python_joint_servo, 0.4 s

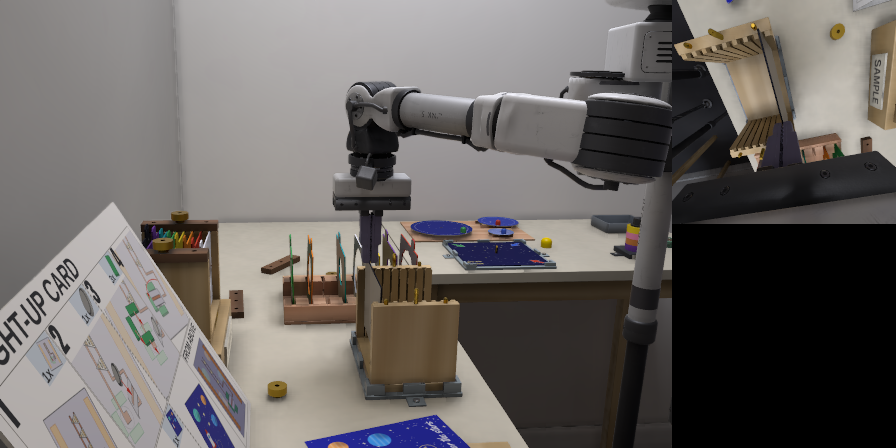R joints -87 96 83 127 81 91 33, 592 144 169, 0 -1 -100, 96 28 0, 1. Torso joints 655. Base. Camera 455 1110 454, 19 -95 -24, -98 -19 1
arm.servo_j([-1.512, 1.677, 1.455, 2.215, 1.409, 1.587, 0.573])
arm.gripper.move(0.001)
torso.move(0.655)
base.move(0.000, 0.000, 0.000)

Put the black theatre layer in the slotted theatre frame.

arm.servo_j([-1.512, 1.654, 1.504, 2.225, 1.458, 1.560, 0.569])
arm.gripper.move(0.000)
